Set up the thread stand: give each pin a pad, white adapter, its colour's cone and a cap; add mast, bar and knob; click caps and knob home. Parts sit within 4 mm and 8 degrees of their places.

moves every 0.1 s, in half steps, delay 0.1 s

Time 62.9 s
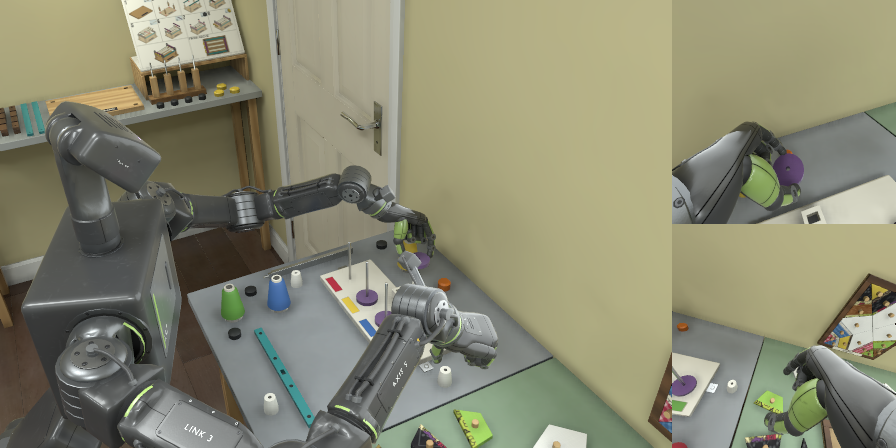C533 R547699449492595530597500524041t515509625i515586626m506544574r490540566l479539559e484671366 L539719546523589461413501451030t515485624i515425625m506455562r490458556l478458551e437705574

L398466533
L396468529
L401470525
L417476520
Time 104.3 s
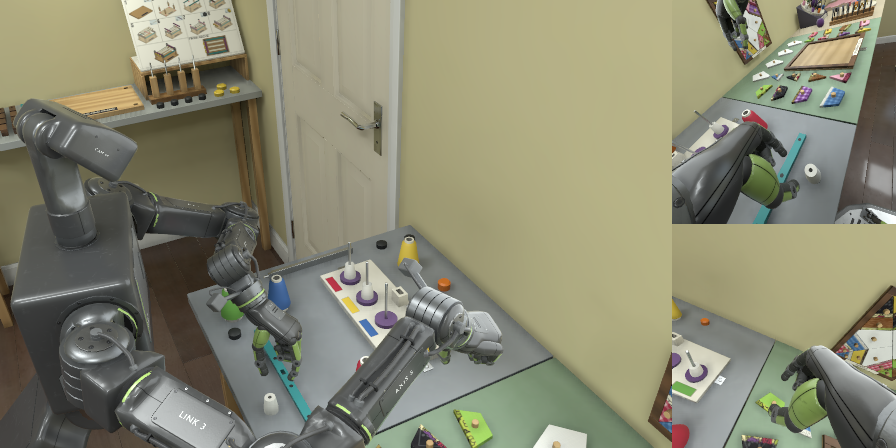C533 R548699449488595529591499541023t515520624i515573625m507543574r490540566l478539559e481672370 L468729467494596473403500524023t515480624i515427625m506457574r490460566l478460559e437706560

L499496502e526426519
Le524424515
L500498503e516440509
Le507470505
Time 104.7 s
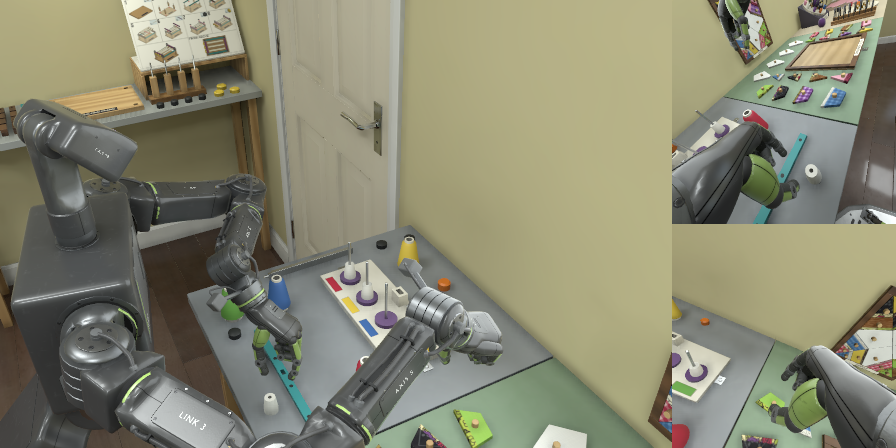C533 R548699449488595529591499541023t515520624i515573625m507543574r490540566l478539559e481672370 L468729467494596473403501523023t515480624i515427625m506457574r490460566l478460559e443690564

hold
hold
L496496499
L490488490
L485484480499500502500
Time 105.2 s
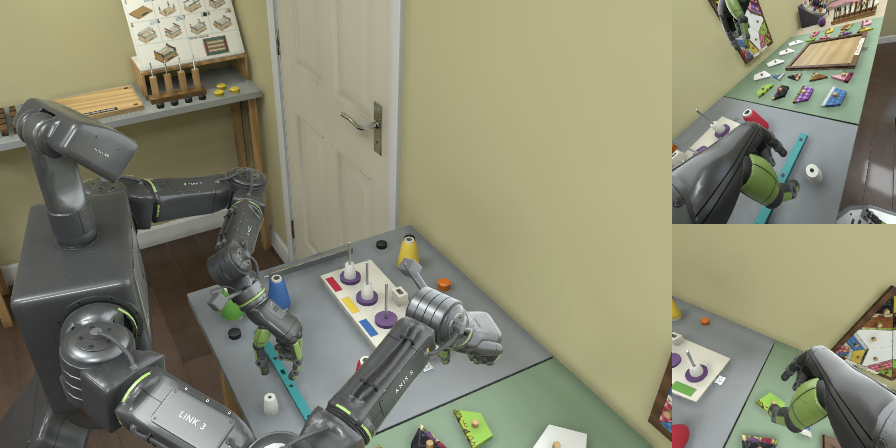C533 R548699449488595529591499541023t515520624i515573625m507543574r490540566l478539559e481672370 L468729468494596473403500523023t515480624i515427625m506457574r490460566l478460559e444686564

L481504474
L480528473
L484534481
L491526491
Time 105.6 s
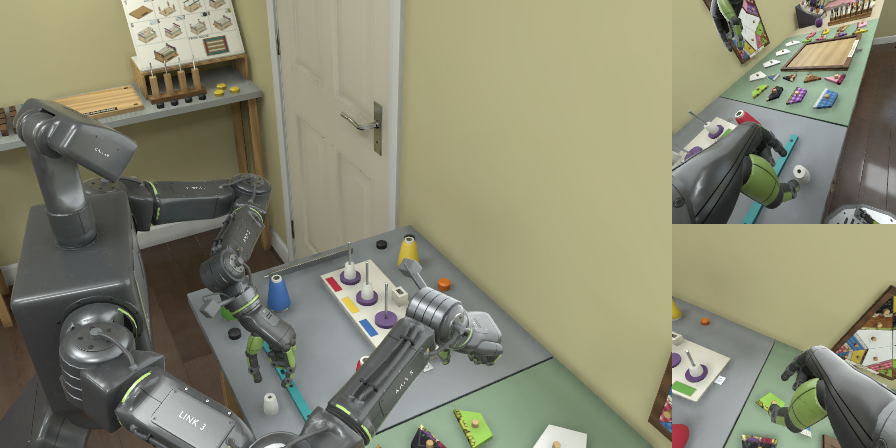C533 R548699449488595529591499541023t515520624i515573625m507543574r490540566l478539559e481672370 L465730462493596473403499523023t515480624i515427625m506457574r490460566l478460559e446689559

L496514499
hold
hold
hold
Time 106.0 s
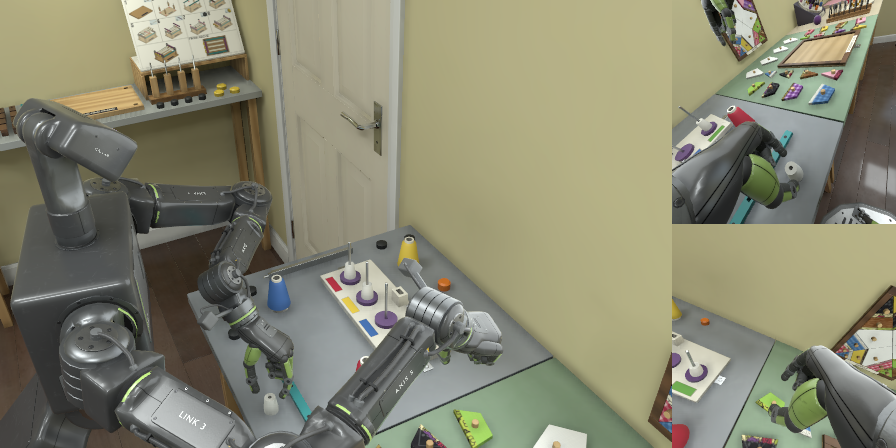C533 R548699449488595529591499541023t515520624i515573625m507543574r490540566l478539559e481672370 L464734461493596473403500523023t515480624i515427625m506457574r490460566l478460559e446692558

hold
L498510499
L498524496
L498528496e498514496
L497522500501498498500e500508497
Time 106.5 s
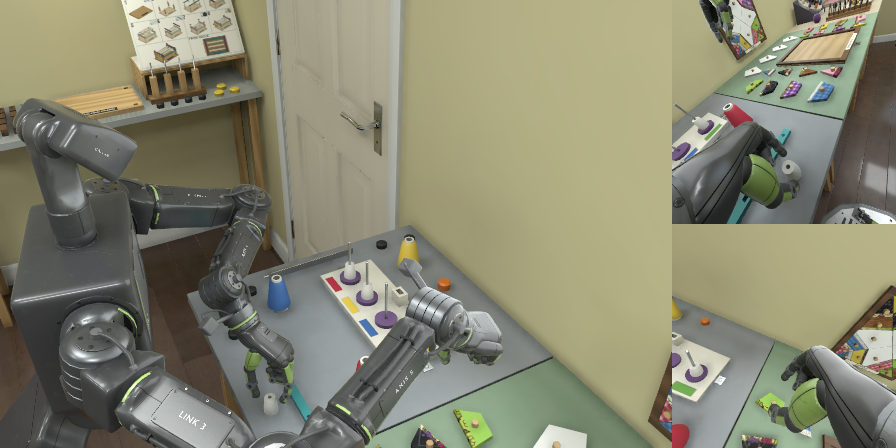C533 R548699449488595529591499541023t515520624i515573625m507543574r490540566l478539559e481672370 L464737460493596473403499523023t515480624i515427625m506457574r490460566l478460559e446693557

L499510502
hold
hold
hold
Lt500489500i500512500
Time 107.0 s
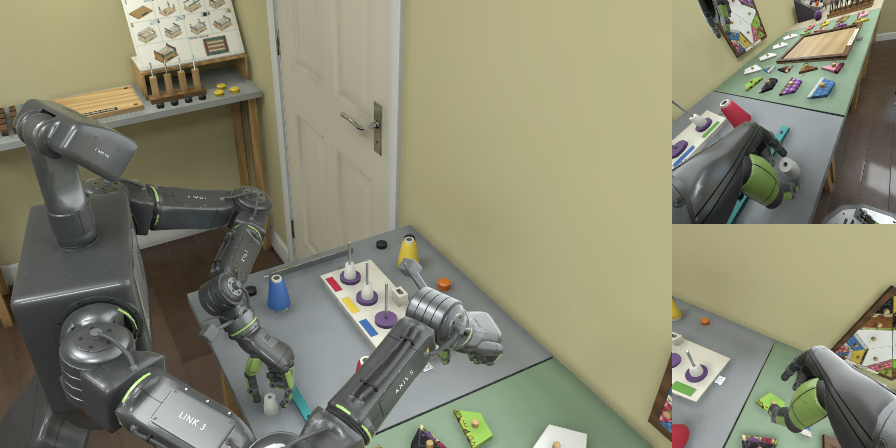C533 R548699449488595529591499541023t515520624i515573625m507543574r490540566l478539559e481672370 L464740460494596473403500523023t515480624i515427625m506457574r490460566l478460559e446695557

L497496500
L499482502t500489500i501512500
L503466507t500501500i500502500
L519452521t501497499i501506498r500500499
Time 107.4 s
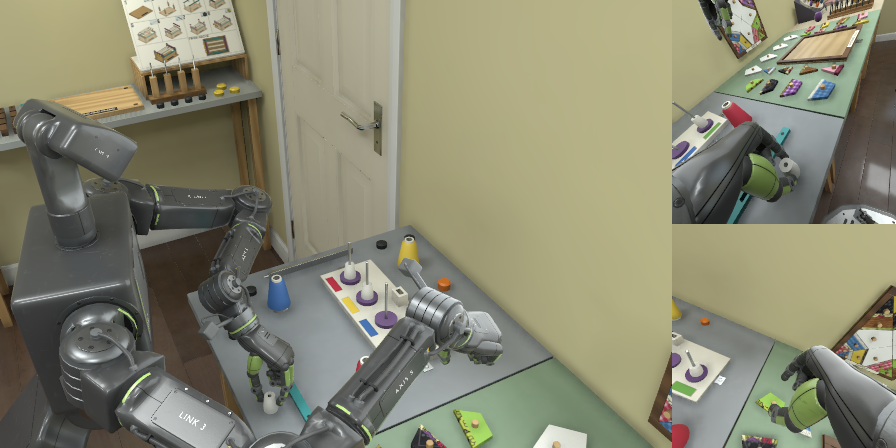C533 R548699449488595529591499541023t515520624i515573625m507543574r490540566l478539559e481672370 L464736461494596473403500523011t515472625i515436626m506456574r490460566l478460559e446693557

L538446539t501492497i501510496m500500497r500500497l501500498
L557448558t501488496i501511496
L566454566t501488497i501509497m500500497r500500497l501499497e472450556
L569458571497500500500t501487497i502510497m500500497r500500497e469450551
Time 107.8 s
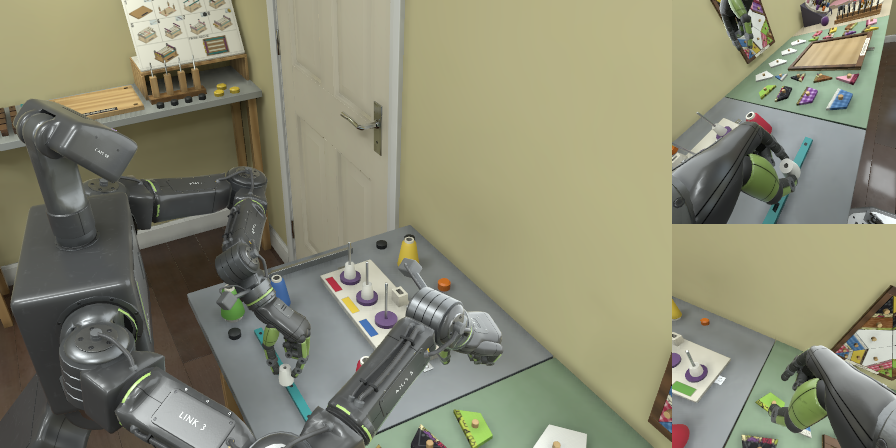C533 R548699449488595529591499541023t515520624i515573625m507543574r490540566l478539559e481672370 L474727470494596474403500523010t515472624i515438625m506456571r490460563l479460557e444685564

L571460573t501490498i502509498m500500497l500500498
L571460573t501494499i501506499m500500497r500500497l500500498
L572460571t500495499i500505499m500500497l500500498
L572460571r500499498
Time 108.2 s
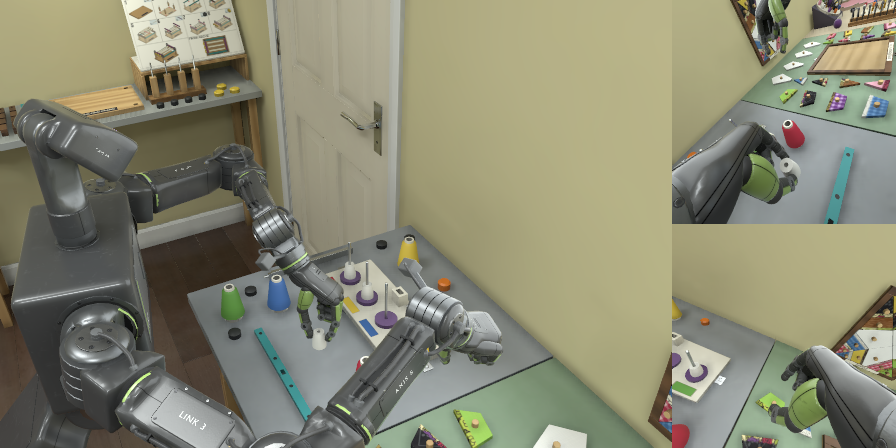C533 R548699449488595529591499541023t515520624i515573625m507543574r490540566l478539559e481672370 L490719485493596473403500523011t515472624i516437626m506456568r490460560l478460554e437676574

L571460573t500493498i500506498
L569462571500500497500i501507498r500498499e489476512
L569462571t501492498i501508498m500499499l500499499
L571462570t501491498i502509498m500499498r500499498l500499498
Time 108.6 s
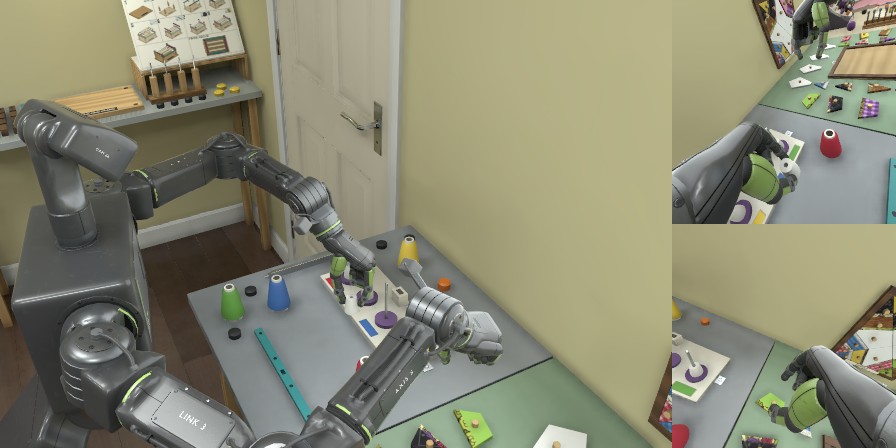C533 R548699449488595529591499541023t515520624i515573625m507543574r490540566l478539559e481672370 L506711501494596473403500523010t515472624i515437625m506456566r490459559l478460553e434671578

L567466567t501489498i502510497m500499498r500499498
L556476557t501488497i502511496m500500498
L543486543498500499500r500499499
L525500527t501490498i501509498m500500499
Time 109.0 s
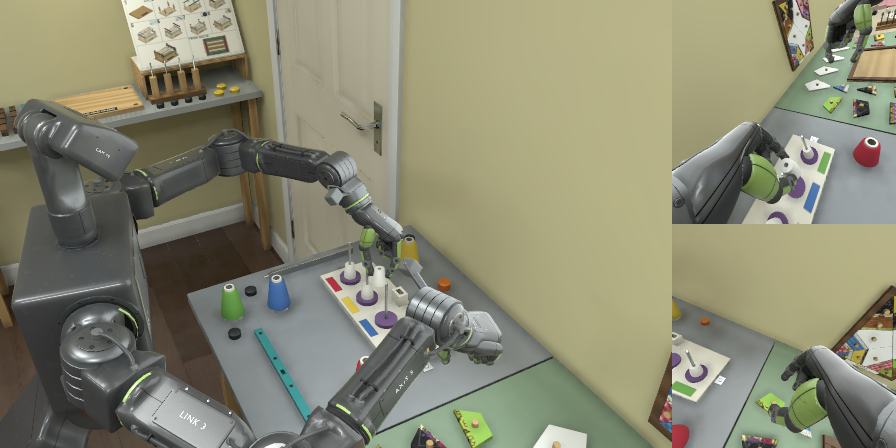C533 R548699449488595529591499541023t515520624i515573625m507543574r490540566l478539559e481672370 L520705514493596473403500523010t515472624i516437625m506455564r490458557l478459552e435669577

L510510514t500494499i500506499
L502508504501500498500t500495499i500505499m500500501r500500501
L499502502m500501502l501500501
Lm500501503r500501502l501501502
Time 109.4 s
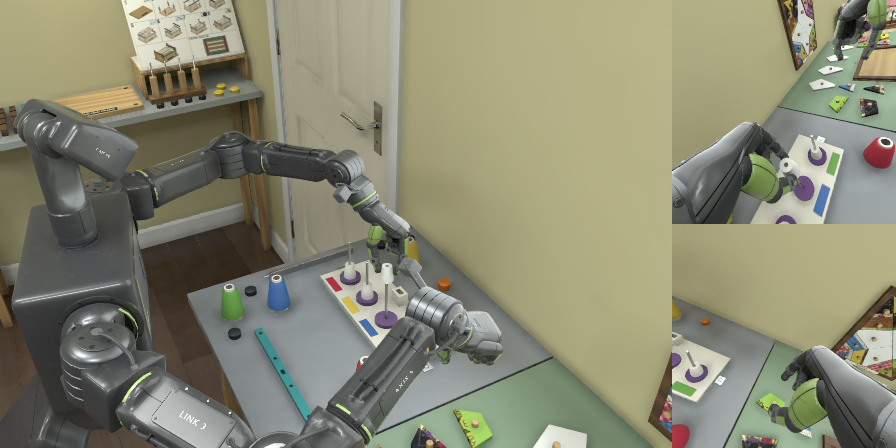C533 R548699449488595529591499541023t515520624i515573625m507543574r490540566l478539559e481672370 L522707517494596473403500523011t515472624i515436626m506455564r490457557l478459552e436670576

hold
hold
L499500502
L498504503
L498506506
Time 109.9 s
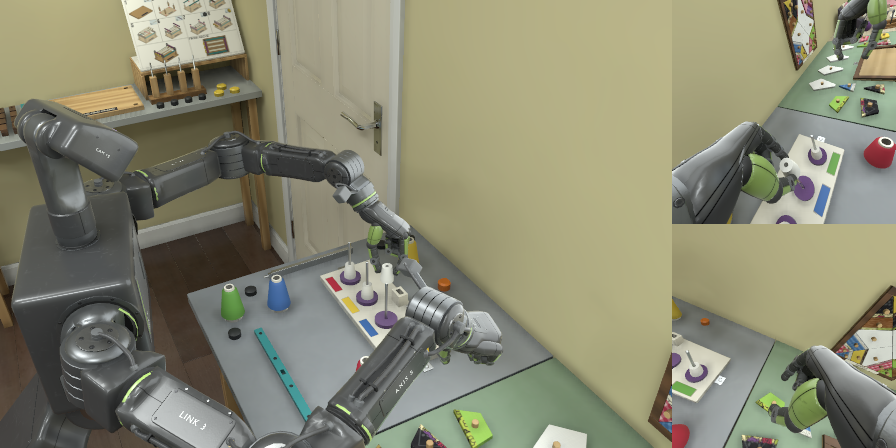C533 R548699449488595529591499541023t515520624i515573625m507543574r490540566l478539559e481672370 L523707517494596473403500523010t515472624i515436626m506456566r490458559l479460553e436670576

L498508506
L498508503
L497508500
L497508500
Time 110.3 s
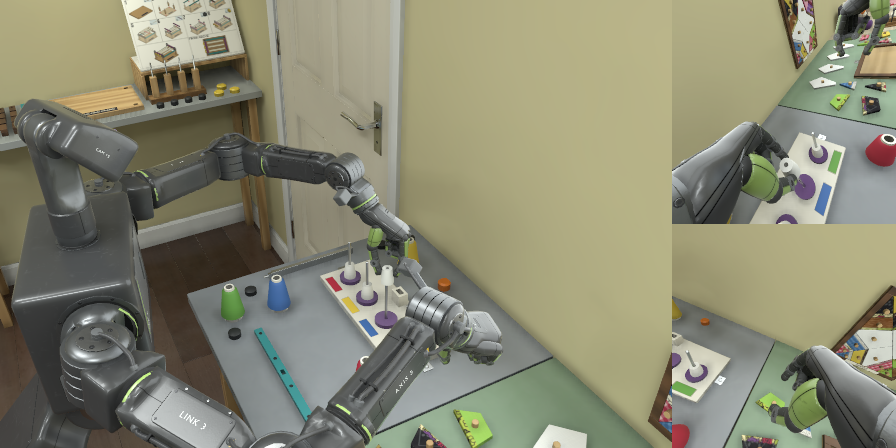C533 R548699449488595529591499541023t515520624i515573625m507543574r490540566l478539559e481672370 L523709518494596473403500523010t515472624i515436626m506456566r490458559l479460553e436671576

L497508500
L497508500
L497506500
hold
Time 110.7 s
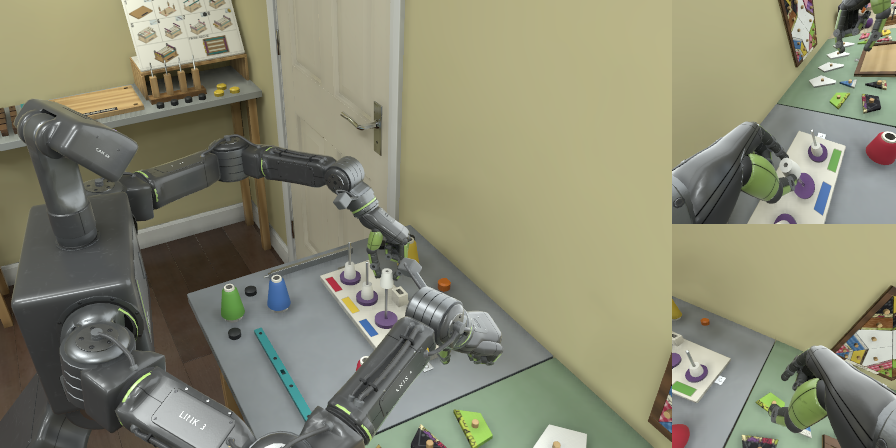C533 R548699449488595529591499541023t515520624i515573625m507543574r490540566l478539559e481672370 L522711518494596473403500523010t515472624i515436626m506456566r490458559l479460553e436672576

hold
hold
L499512502e504496498
L499528502e501506498
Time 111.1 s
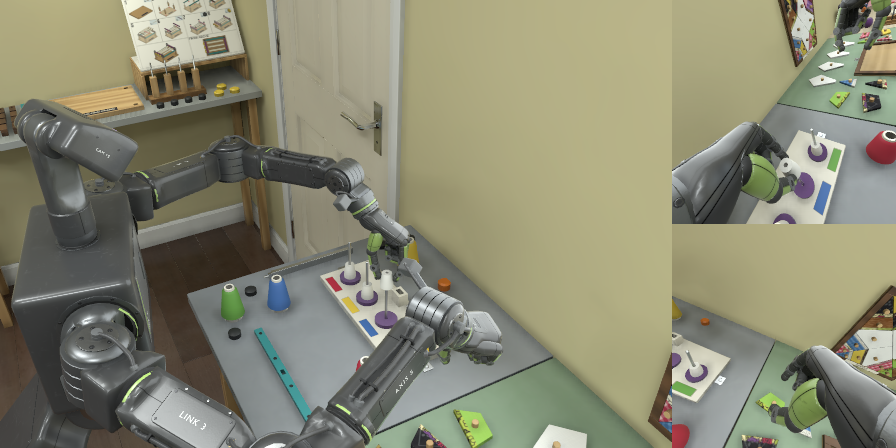C533 R548699449488595529591499541023t515520624i515573625m507543574r490540566l478539559e481672370 L522712518494596473403500523010t515472624i515436626m506456566r490458559l479460553e436673576

L497544500
L499554502500500500500
L499560502
L499558502
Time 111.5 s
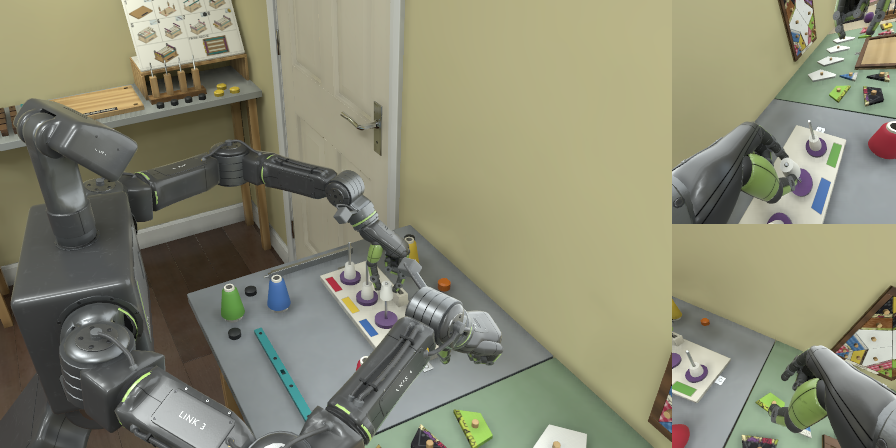C533 R548699449488595529591499541023t515520624i515573625m507543574r490540566l478539559e481672370 L522721518494596473403500523010t515472624i515436626m506456566r490458559l479460553e435676576

L497548500
L497536500
L499524502
L497516500
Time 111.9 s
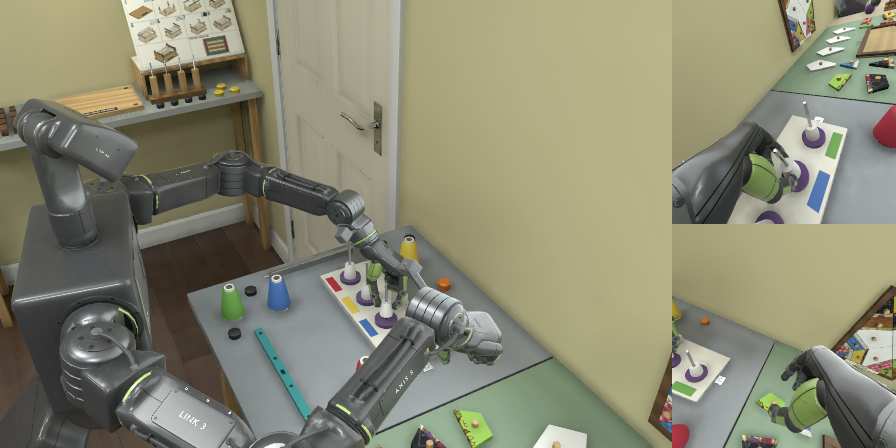C533 R548699449488595529591499541023t515520624i515573625m507543574r490540566l478539559e481672370 L523731518494596473403500523011t515472624i515437625m506456566r490458559l479460553e435681575

L497506500
hold
hold
hold
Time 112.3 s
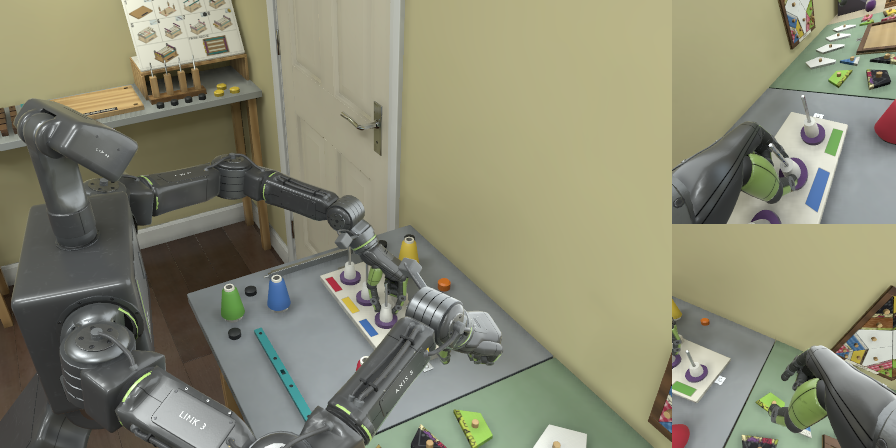C533 R548699449488595529591499541023t515520624i515573625m507543574r490540566l478539559e481672370 L522734518494596473403500523011t515472624i515437625m506456566r490458559l479460553e435683575

Lt500497499i501503499
Lt501500500i500501500
Lt500502500i500498500
Lt500504500i500496500
Lt500510500i500488500m500500502r500500502l500500502
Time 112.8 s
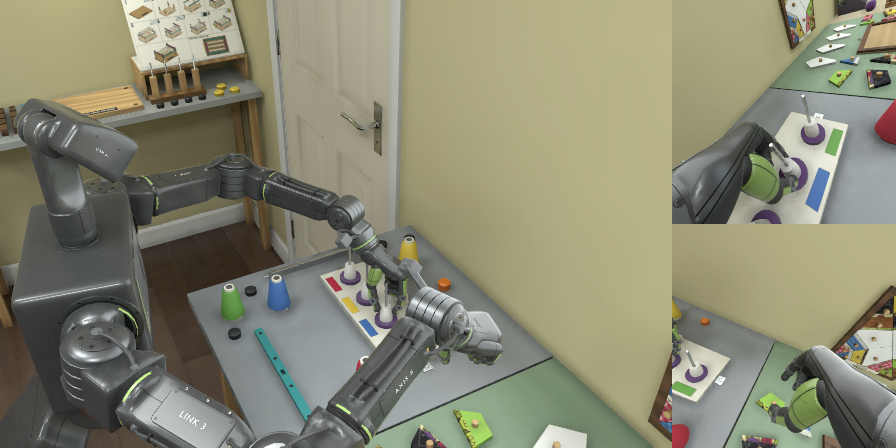C533 R548699449488595529591499541023t515520624i515573625m507543574r490540566l478539559e481672370 L522734518494596473403500523013t516474624i515435626m506456566r490458559l479460553e435683575

Lt500513500i500485500r500500503l500501504
Lt500509500m500500506r500500504
Li500495500m500500506l501501503
Ll500500502
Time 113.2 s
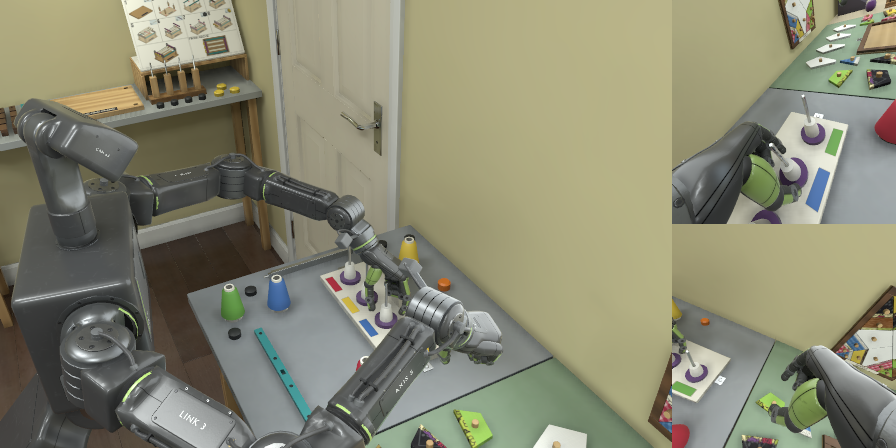C533 R548699449488595529591499541023t515520624i515573625m507543574r490540566l478539559e481672370 L522734518494596473403500523032t515486624i515420626m506456570r490458562l479461557e435683575

Lm500500502r499500502l500500502
L497492500
L497484500m500500501
L497470500r500501501
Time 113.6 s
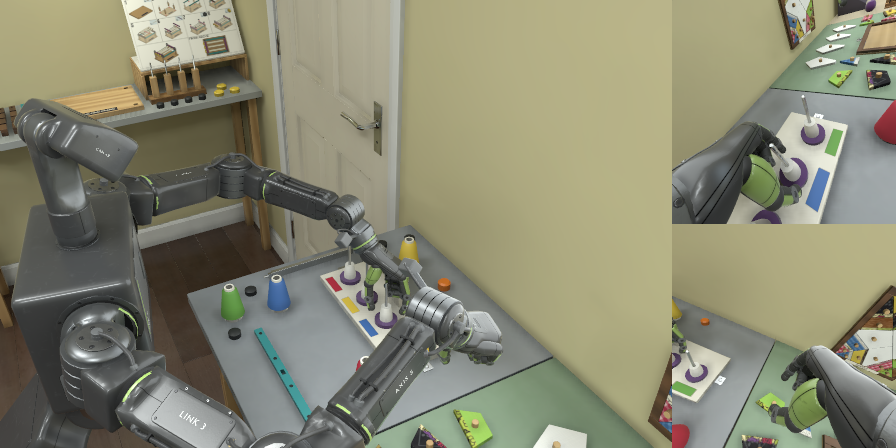C533 R548699449488595529591499541023t515520624i515573625m507543574r490540566l478539559e481672370 L522733518494596473403500523033t515486624i515420626m506456574r490458565l478461559e435682575

L497452500
L500432500e506466502
L498410499r500501501e505454503
L502414518500490500500e500454507
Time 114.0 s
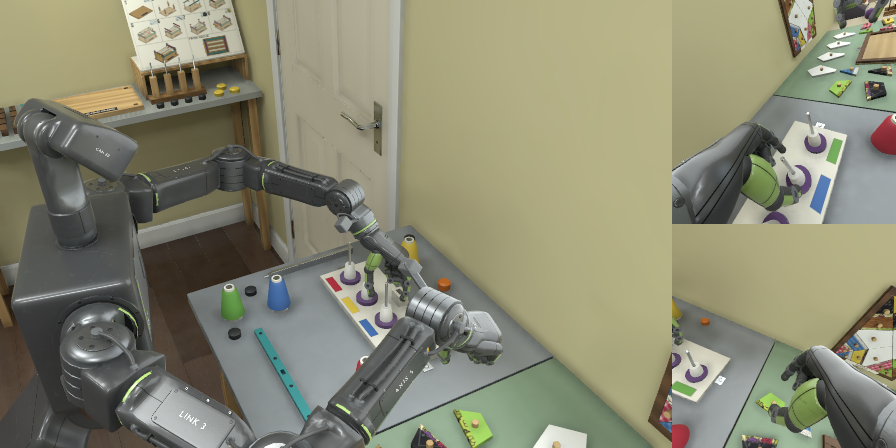C533 R548699449488595529591499541023t515520624i515573625m507543574r490540566l478539559e481672370 L523722518494596473403500523033t515486624i515420626m506456574r490459565l478461559e435678576

L512444553500476500500
L519476577499466502500
L522496587499464502500
L524506588500464500500
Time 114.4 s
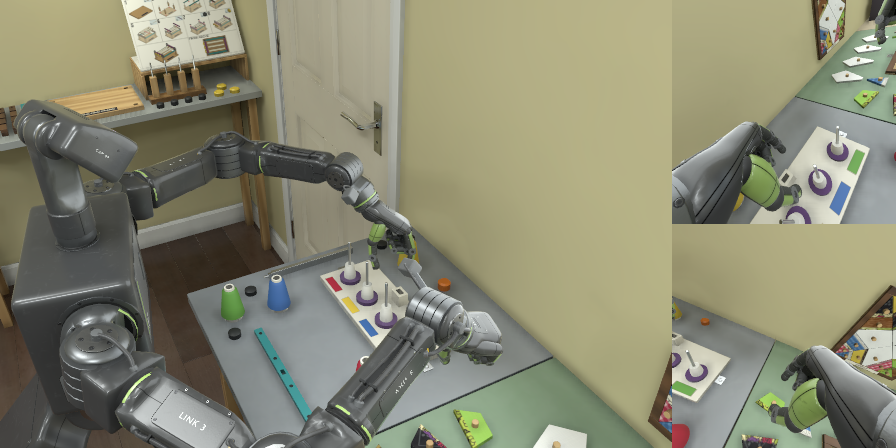C533 R548699449488595529591499541023t515520624i515573625m507543574r490540566l478539559e481672370 L526712529498596472400500505033t515486624i515420626m506456574r490460566l478461559e433671578

L524510588503464500500
L523510585503464500500
L523510585500464500500
L522512587500464500500
